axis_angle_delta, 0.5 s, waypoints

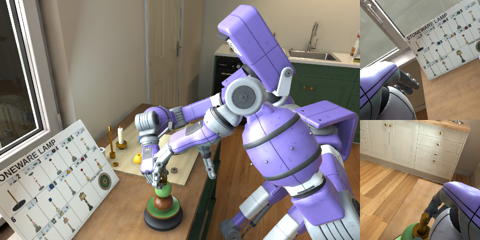R 478 5 145, -34 22 -91, 56 83 -1, 11, tips 18 28 107, 17 65 108, 6 44 68, -10 42 60. L 493 230 362, 0 0 -100, -91 42 0, 96, tips 15 12 123, 21 -106 124, 4 -106 125, -13 -107 122. Base. Camera 675 669 722, -31 -84 -44, -94 34 3

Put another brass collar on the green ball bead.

right position: 0.0 0.0 0.0; rotation: -0.41 -0.89 -0.20 0.2; gripper: 1.9; thumb: -0.1 -0.6 0.0; index: -0.1 0.6 0.0; middle: 0.0 0.0 0.0; ring: 0.0 0.0 -0.1
left position: 0.0 0.0 0.0
